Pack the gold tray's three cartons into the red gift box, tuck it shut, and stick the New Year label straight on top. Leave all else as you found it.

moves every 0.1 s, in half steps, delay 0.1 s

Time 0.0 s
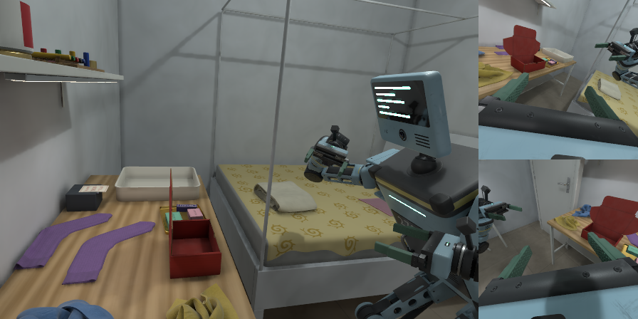C514 R577560490454529416412477541110e603591597 L593577405430507571571494571110e669640359

hold
R500498500 L500498500
R502490500e497498495 L500490500e507486492
R502480500e496492491 L500480500e512472489
R502470500e498482490 L502470500e514462491
R500462500e500472492 L502462500e512456491
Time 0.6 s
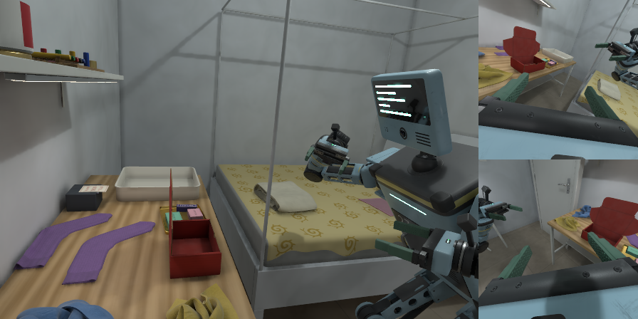C514 R578557490454529416412477540110e603589595 L593573405430507571571494571110e670635357

R500456500e500466492 L500456500e510450490
R500448500500500502500e498462490 L500448500e505444487
R500442500e495456489 L500442500500500502500e502442483
R500450500e498460492 L500452500e502450489
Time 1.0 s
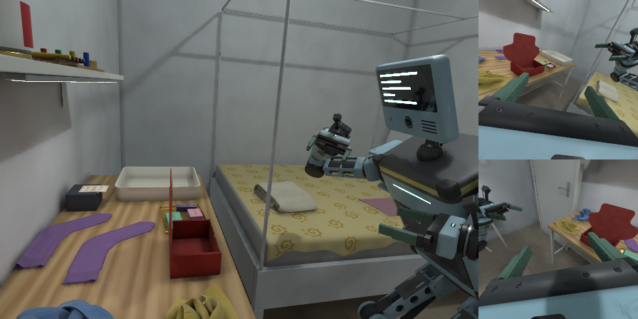C514 R578546490454528416412476540110e602580593 L593563405430507571571494571110e671623354

R500460500e501464496 L500460500e505458495
R500462500e503466497 L500460500e503458497
R500458500e503462495 L500456500e503454495
R500458500e503462497 L500460500e505456497
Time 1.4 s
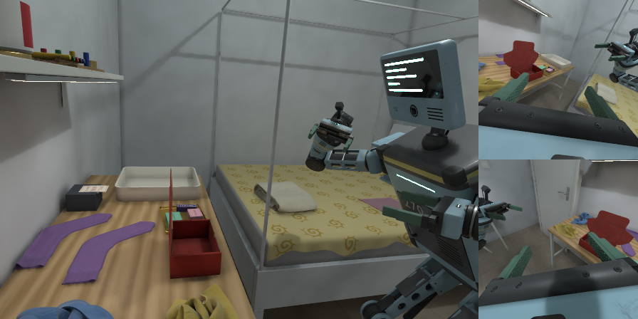C514 R578537490454528416412476540110e602572592 L593553405430506571571494570110e672613353

R500456500e503462497 L500458500e503456497
R502458500e506462499 L500458500e504456499
R502456500e506460499 L500456500e506454499
R502454500e508458498 L502454500e506452499
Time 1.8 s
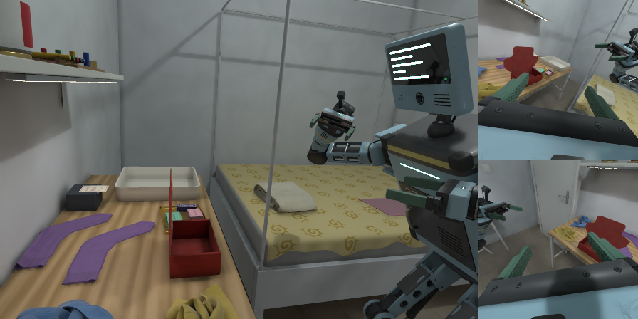C514 R578527490454528416412476540110e603563592 L593544405430506571571494570110e673603352

R500454502e508456500 L502454500498500502500e506452499
R500456502e511458502 L500458500e506454501
R500458500500500502500e512460499 L500458500e506454501
R502456500e512458499 L502456500e509452502
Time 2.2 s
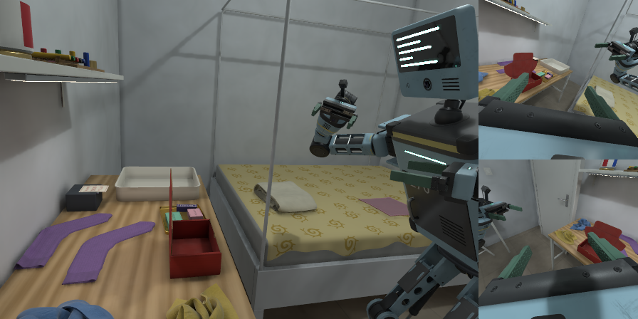C514 R578517490454528416412476540110e605554591 L593534405430506571571496570110e674593352

R502454500e515456501 L502454500e508450500
R502456500e516456500 L500456502e509452502
R500458500e519458502 L500458502e511452504
R500458500e521458502 L500458500e513452505
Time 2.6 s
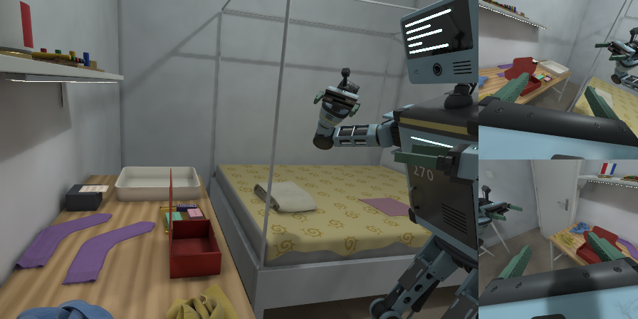C514 R579508490454528416412475540110e608544591 L593524406430506571571496570110e676582353

R500458500e525458501 L500460500e515450505
R498462500e527460500 L500462500e517450504
R498468500e531462501 L500468500e520452506
R496482501500500498500e531470501 L498480498500500498500e520460506
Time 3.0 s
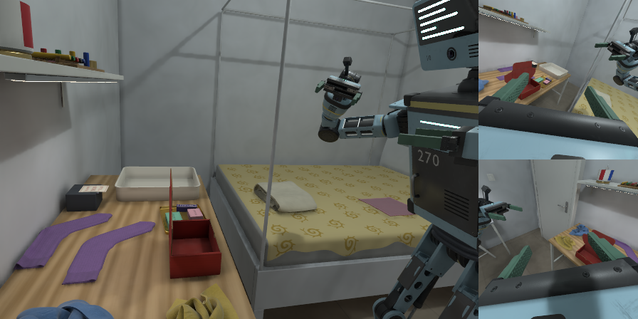C514 R579498490454528416412475540110e614535591 L594515406430505571571496570110e680571354

R496490499e522484499 L496490499e515472501
R494502499501500496500e507498496 L496502499501500496500e511484495
R496506499 L496504499
hold
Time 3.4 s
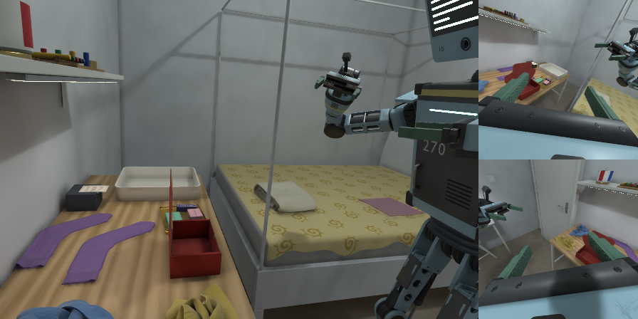C514 R577498489455529416411477540110e617534591 L593514405430507571571494570110e682567354

hold
hold
R515508493495494489489 L512518518509508494460
R529524483488488472500 L524540536521516485460
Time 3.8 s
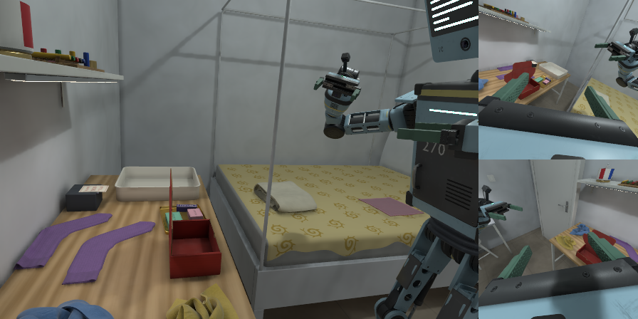C514 R578498489455529416411478540110e617534591 L593514406430507571571493570108e683568355

R543538474482480455500 L538556553538524475460
R557540471477476444500 L550556561549530473460
R559534473474476438500 L554548558557528471460
R558524477474476436500 L550532548561524472500
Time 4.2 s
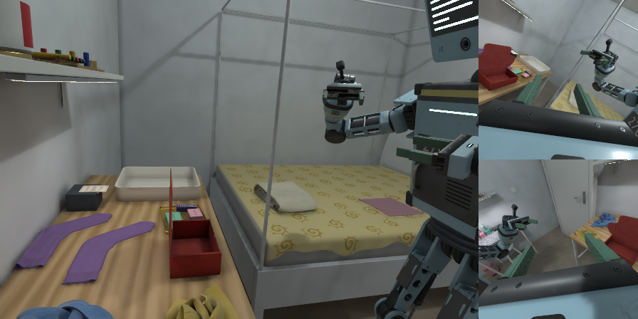C514 R588506484479529406405516526099e619543589 L601527417445494584578461548050e692581368

R553516482474478436500 L544516533564520474500
R546508486474482436500 L535506521564516474500
R539500489473484434500 L526498507564512474500
R531496493473486432500 L516494497566508473500
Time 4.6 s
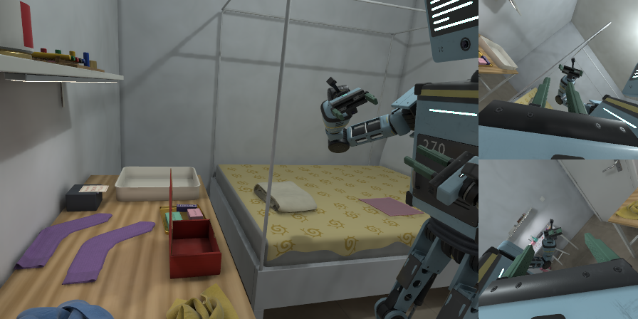C514 R599509480504513401422563505099e624554586 L610530423452464580571430511032e704590386

R520492498473488432500 L505496485566504473500
R511490502473490434500 L494498475565500471500e535516582
R501490504473494434500 L483504469564498467500e529510574
R491492506475496432500 L474510465562498466500e526504560
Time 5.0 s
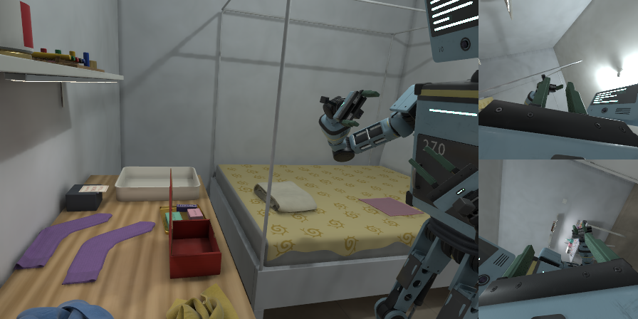C514 R602508480513488402463591484099e630563584 L610529419444441557555421472032e711594402

R483494508475496432500 L468518464562498464500e522500544
R473500508477498431500 L460528466559498462500
R465510508479500431500 L453542472556500459500
R461514511479502431500 L449546481556504455500
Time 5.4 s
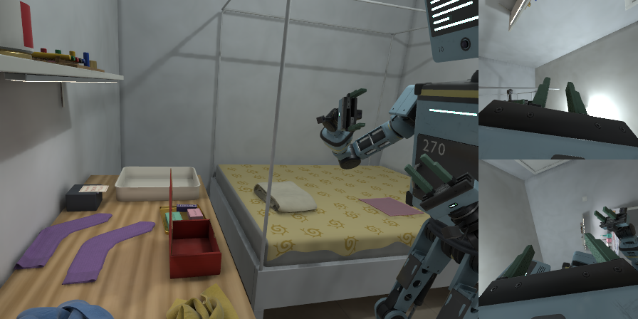C514 R598507482502466406513593467099e637570583 L602534412426439529534430437032e715593409

R455524510479504431500 L446554496553508451500
R453534510481506431500 L442560509548512448500
R451546509483506430500 L442564527544516447500
R449556509484508430500 L446566545537520445500
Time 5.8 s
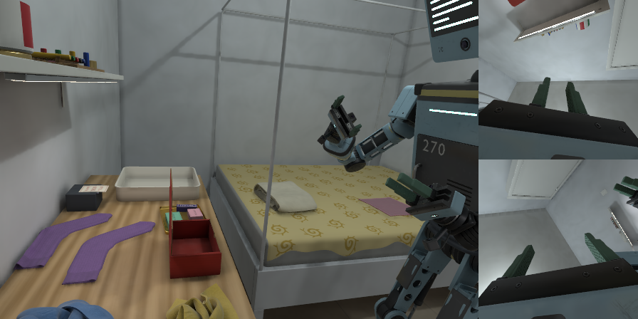C514 R588513484479457412556568453099e643571587 L590547412409462516505452413032e712590389

R451568509488510429500 L453566564530528442500
R457578508491510430500 L460562578524532441500
R462590506493512430500 L474556588516536441500
R469602507495514429500 L490550594507542441500
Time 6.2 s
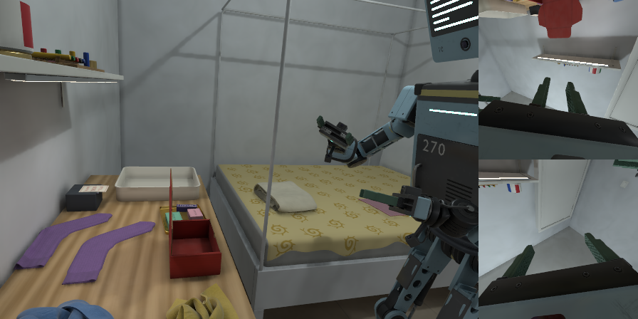C514 R578529485453468418578527444099e645566594 L581560427405497531471477407032e691578364

R481606506499514431500e486456532 L507540587496542444500
R493610504502514434500e481456525 L519532578488542447500
R503614505506514435500e482462518 L530526561481542451500
R516622507512516434500 L539522545475542452500
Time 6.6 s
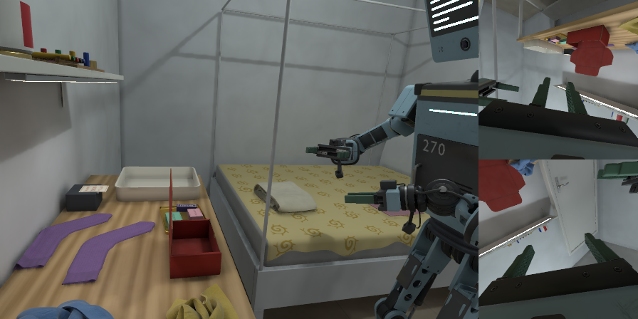C514 R575552486435496424576486436099e642558599 L583570444424535556439493421032e668559352

R531626510518518435500 L542516525472538457500
R544624513525518435500 L541508509470532468500
R553614525532522440500e478492493 L533502501476522477500
R556598539539526446500e477496487 L522498497482514485500
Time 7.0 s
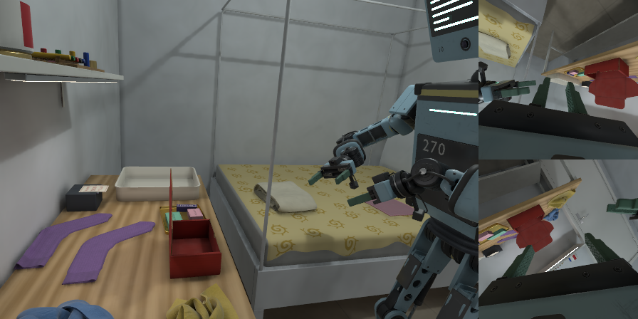C514 R582579489434540436553464423099e638555598 L591573448453565560421499439032e656545349

R551572556545530455500e475502481 L512498497490508492500
R545542574550534466500e475504479
R534516581546536478500e477504478
R521492575538536486500e479502480 L498498500
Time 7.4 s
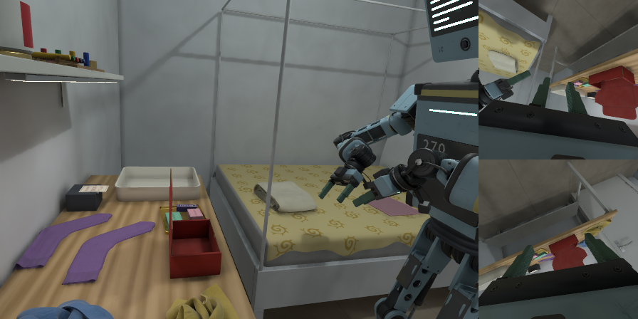C514 R593593502440575471524482405099e634556595 L594574447460571558418500443032e654543349

R513484561529530492500e482500483
R507486541518520496500
R503490522510512500500
hold
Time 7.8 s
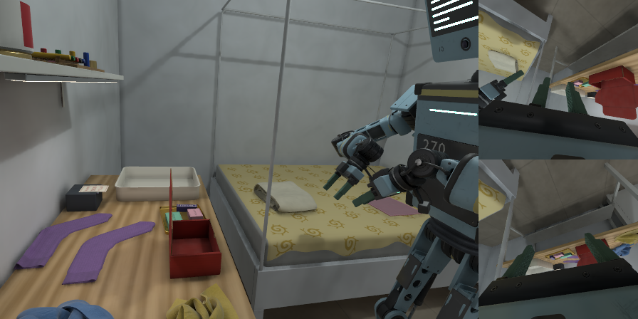C514 R596591514442581496505499400099e631556592 L594573447460571558418500443032e655543349

R500498500500502500500
hold
hold
B501500505
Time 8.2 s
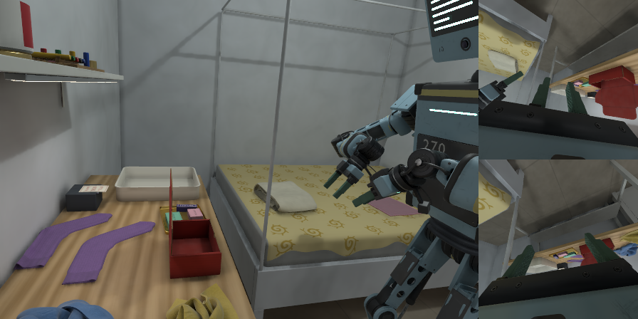C514 R596590514442581497504499400099e631556592 L594573447459571558418500443032e655543349

B502499518
R498500500 B504498534
B506497549
B508497559
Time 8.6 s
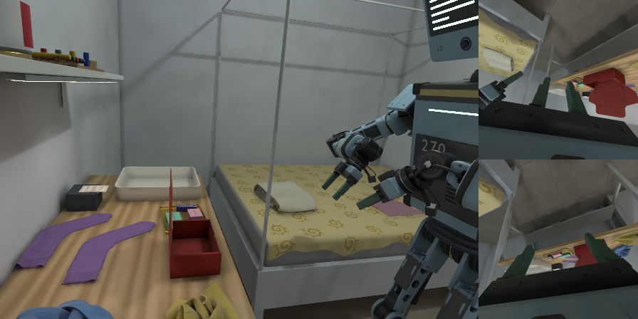C514 R591590506442581492513499401099e620556587 L595573439454571554423500436032e665543347

B509497567
B509497570
B509497570
B508497565
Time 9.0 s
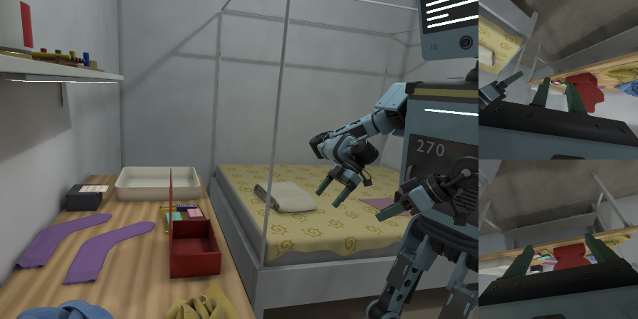C514 R583590486445581480533499406099e595556571 L601573421444571544438500421032e688543345

B507497557
B506498545
B504499530
B502499514
